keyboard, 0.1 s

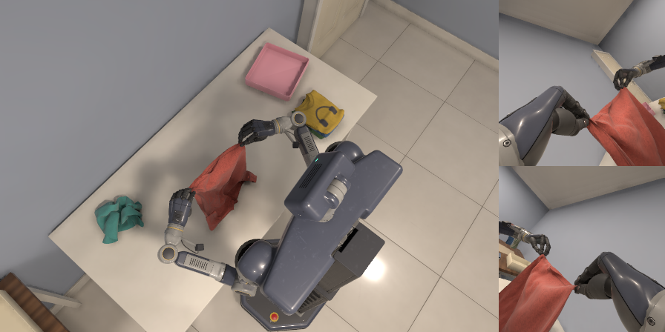R 5 1377 715, -79 53 -30, -49 -85 -19, 0, tips 13 38 126, 20 48 125, 3 49 126, -12 47 121, -28 49 109. L -181 1376 502, 20 52 83, -12 85 -51, 0, tips 14 -41 124, 21 -48 125, 4 -50 126, -13 -47 122, -28 -49 109. Base. Camera 1747, 2 91 41, 100 -2 0

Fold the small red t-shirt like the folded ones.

R> r10 L> r10 w1
